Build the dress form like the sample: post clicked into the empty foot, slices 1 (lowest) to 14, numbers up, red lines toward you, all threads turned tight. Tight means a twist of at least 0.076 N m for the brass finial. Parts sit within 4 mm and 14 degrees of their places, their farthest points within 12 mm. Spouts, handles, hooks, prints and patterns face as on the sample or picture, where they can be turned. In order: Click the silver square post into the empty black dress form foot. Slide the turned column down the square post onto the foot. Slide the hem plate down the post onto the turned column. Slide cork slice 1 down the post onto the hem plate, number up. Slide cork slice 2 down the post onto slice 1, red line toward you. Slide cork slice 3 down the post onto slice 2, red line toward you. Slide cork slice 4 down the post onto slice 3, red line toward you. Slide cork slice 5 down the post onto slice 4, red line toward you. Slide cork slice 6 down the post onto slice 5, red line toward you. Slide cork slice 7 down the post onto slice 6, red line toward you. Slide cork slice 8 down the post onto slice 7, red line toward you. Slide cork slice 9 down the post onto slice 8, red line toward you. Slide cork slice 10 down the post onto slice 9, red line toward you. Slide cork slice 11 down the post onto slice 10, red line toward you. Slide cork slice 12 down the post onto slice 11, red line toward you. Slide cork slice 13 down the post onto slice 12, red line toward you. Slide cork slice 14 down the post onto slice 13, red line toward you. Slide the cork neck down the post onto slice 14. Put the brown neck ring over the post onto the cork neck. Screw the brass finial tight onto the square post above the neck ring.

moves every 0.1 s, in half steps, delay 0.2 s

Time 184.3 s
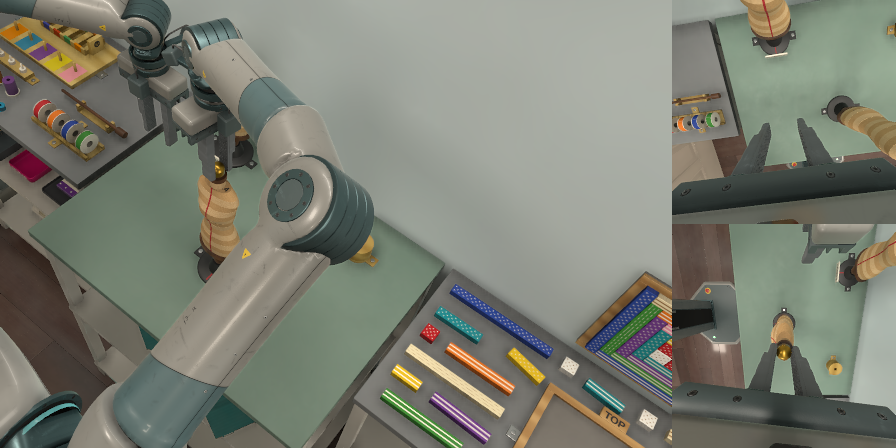C554 R478718430500600500584500555025e512637352 L445743470500600499580500440047e361668469

R500498497500646500500e442454496
R500498497500646500500
R500498497500646500500
R500498497500646500500
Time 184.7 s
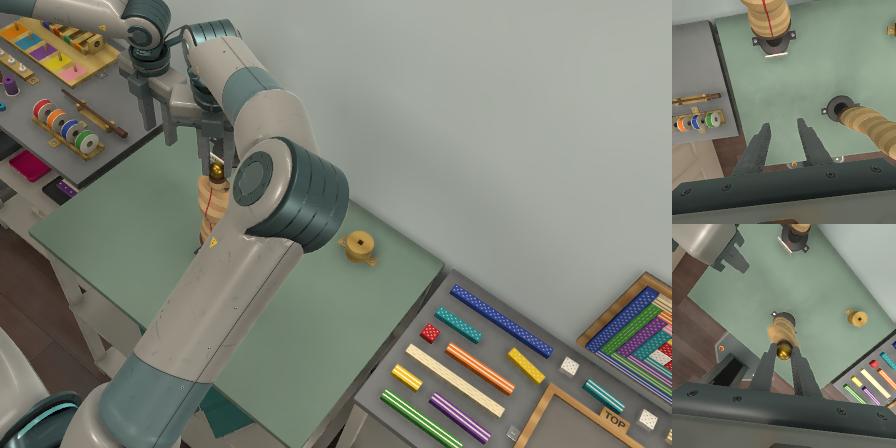C554 R478718430500600500599500489025e505631351 L445743470500600499580500440047e361668469

R500498497500646500500e424462503
R500498497500646500500
R500498497500646500500
R500498497500644500500
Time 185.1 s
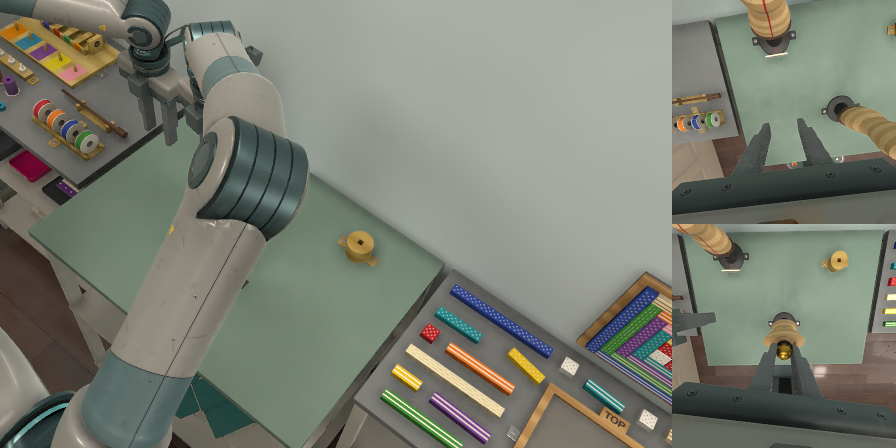C554 R478718430500600500562500421025e495624350 L445743470500600499580500440047e361668469

R500498497500642500500e436482510
R500498497500642500500e459492510
R500498497500638500500e483500508
R500498497500606500500e499504507
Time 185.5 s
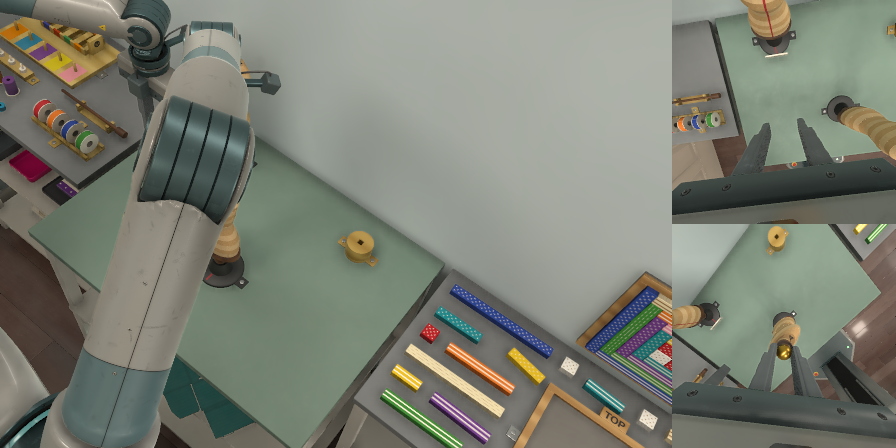C554 R478719430500600500489500401025e482618350 L445743470500600499580500440047e361668469

R500498497500564500500
hold
hold
hold
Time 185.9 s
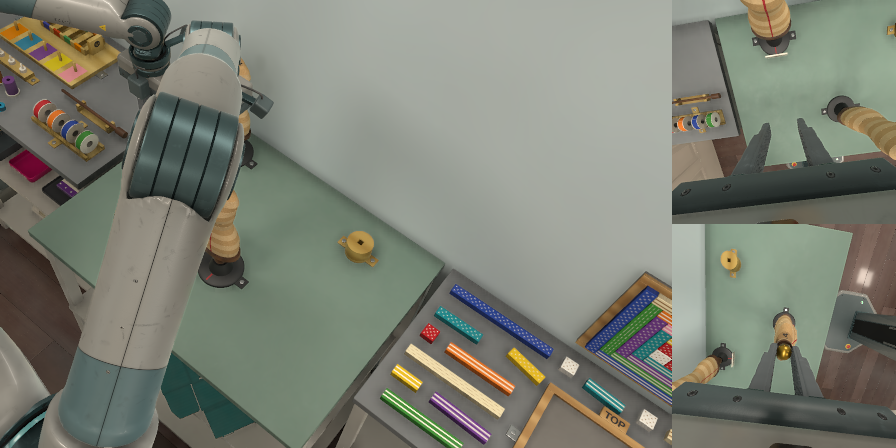C554 R478719430500600500439500421025e480618350 L445743470500600499580500440047e361668469

hold
R500498497500502500510
hold
hold
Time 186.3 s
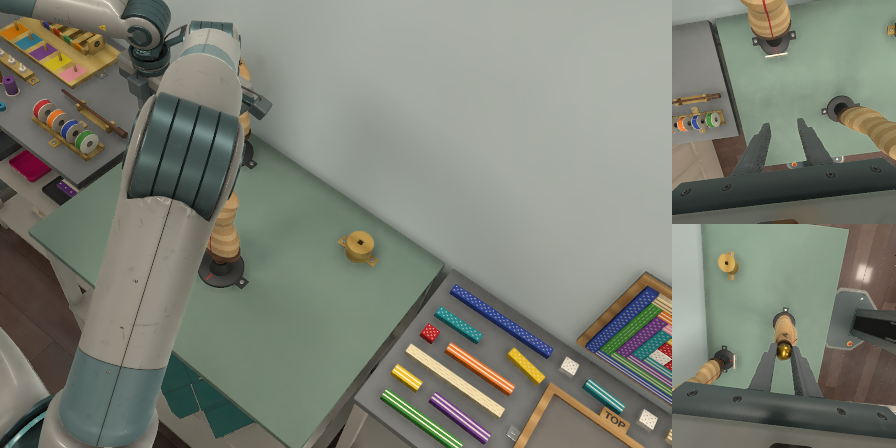C554 R478719430500600500437500422025e480618350 L445743470500600499580500440047e361668469

hold
R501498496500496500500
R500500494500462500500e562524503
R500500494500420500500e623554505
R501500496501382501500
